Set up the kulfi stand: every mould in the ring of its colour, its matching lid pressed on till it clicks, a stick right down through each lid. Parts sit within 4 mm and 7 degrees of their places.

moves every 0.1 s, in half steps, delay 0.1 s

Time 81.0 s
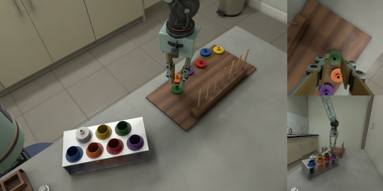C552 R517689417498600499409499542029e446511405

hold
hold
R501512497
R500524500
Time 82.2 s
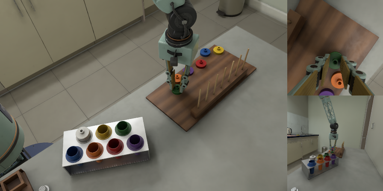C552 R517697417500600500409500542029e450516405

hold
hold
hold
hold
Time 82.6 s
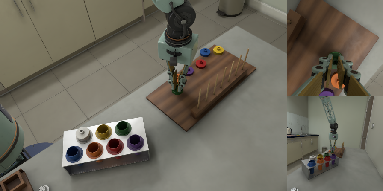C552 R517697417501600500409501542012e449516405

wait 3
R496478497
R491454491
R475430475
R459422459501500502500
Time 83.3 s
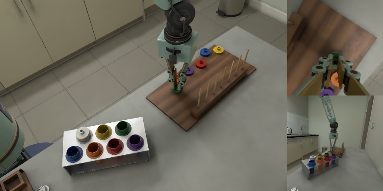C552 R517692416501600500409501542012e447512404

R443424442
R434434434
R429450429
R426458427
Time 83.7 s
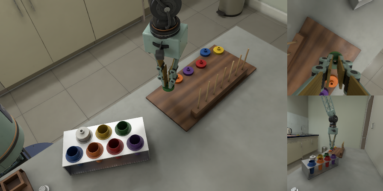C552 R506676405502600501409502542012e435496396

R423466422
R422472420
R422480420
R420486421
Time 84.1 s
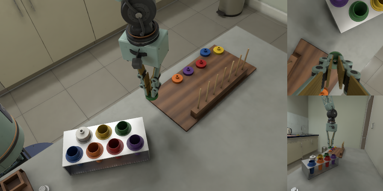C552 R488668387502600501409502542012e421483383

R420492421
R424496423
R439500438
R458502457
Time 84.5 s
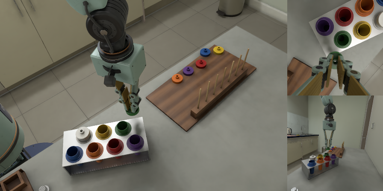C552 R473666372502600501409501542012e415478375

R480504479
hold
hold
R500500500
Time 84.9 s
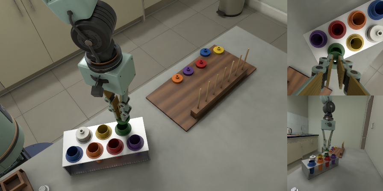C552 R467667366500600500409500542012e413477372

R499500498
R495510491
R491520484
R493524483
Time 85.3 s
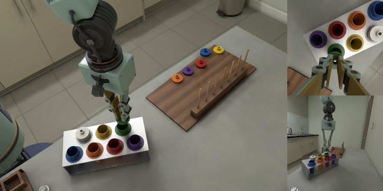C552 R467668365500600500409500542012e415478370

R494520489
R497518495
R499516498
R500514500
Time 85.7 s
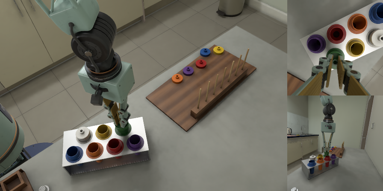C552 R466672363500600500409500542012e418481369

R501512502
hold
R500502500
hold
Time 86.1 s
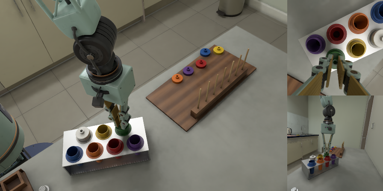C552 R466674363500600500409500542012e419482369

hold
R500504500
R500506500
R500508500
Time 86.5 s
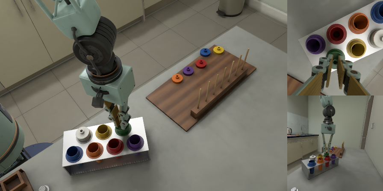C552 R466675363500600500409500542012e419482369

R500508500
R500510500
R500514500
hold
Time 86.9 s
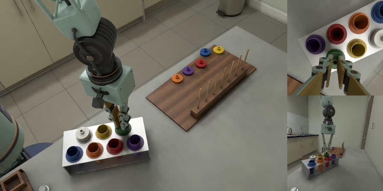C552 R466675363500600500409500542012e420482369

hold
hold
R500500500
hold
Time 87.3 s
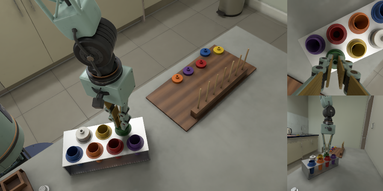C552 R466675363500600500409500542012e420482369

hold
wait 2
R500500500500500500517
hold
hold
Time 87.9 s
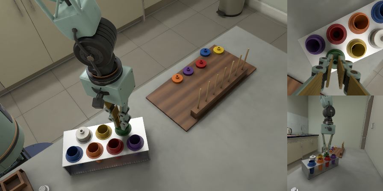C552 R466675363500600500409500542014e420482369

hold
R500498500
R500484500
R506472506
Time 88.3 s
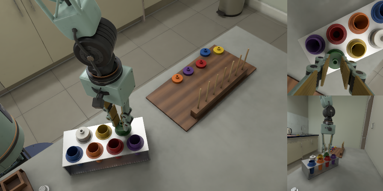C552 R466675363500600500409500542029e419481369

R522468527
R540478551
R553488571
R563496582
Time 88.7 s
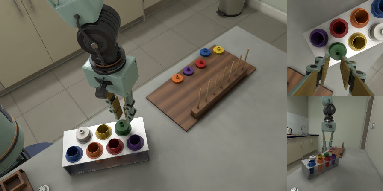C552 R470669368500600500409500542029e417479373

R568502586
R568504586
R567506584
R567508584
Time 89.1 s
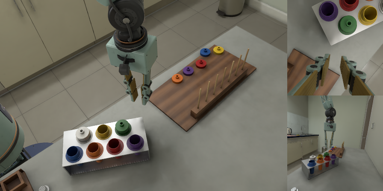C552 R486669388499600499409500542029e424486388

R565512585
R565516585
R565520585
R567526584
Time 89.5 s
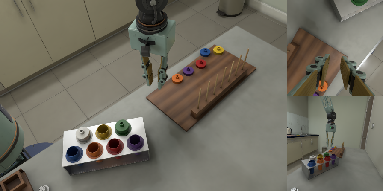C552 R499672407499600499409500542029e432494399

R563532582
R561540578
R557550571
R550558562
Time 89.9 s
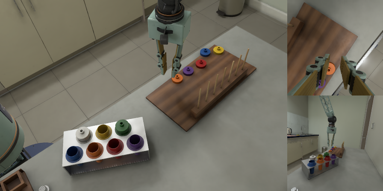C552 R513679424499600499409499542029e441506410

R531554540
R518544520
R506524503
R502508499
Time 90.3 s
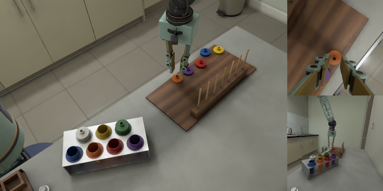C552 R519689432499600499409499542029e446514414

hold
hold
R499514498
R500526500
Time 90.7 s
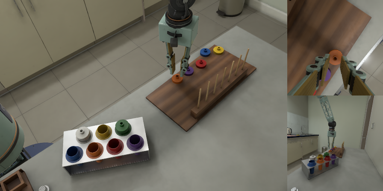C552 R519689431500600500409500542029e446514414

R500532500
R500528500
R500520500
R500514500
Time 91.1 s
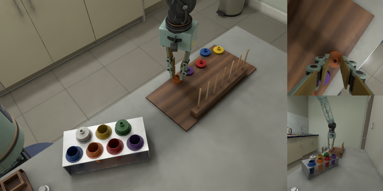C552 R519695431500600500409500542029e449518414

hold
hold
R500502500500500500480
hold
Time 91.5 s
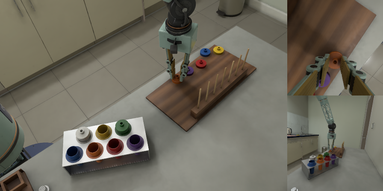C552 R519697431500600500409500542029e449518414

hold
R500500500
hold
hold
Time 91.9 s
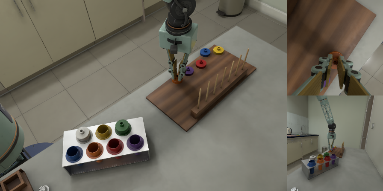C552 R519697431500600500409500542014e449518414

R500500500500500500495
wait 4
R498480496
R492458490
R477434474
R463428457
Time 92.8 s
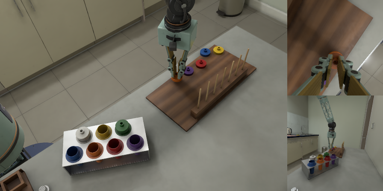C552 R517689429501600500409501542014e445511412

R449430441
R441440434
R436452430
R434458425
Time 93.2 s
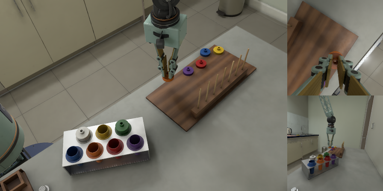C552 R505676416502600501409501542014e434496403

R434464422
R432470421
R430474422
R430478422
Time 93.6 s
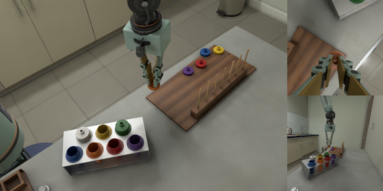C552 R490669399502600501409501542014e424486392

R431482419
R430486418
R428488419
R429492420
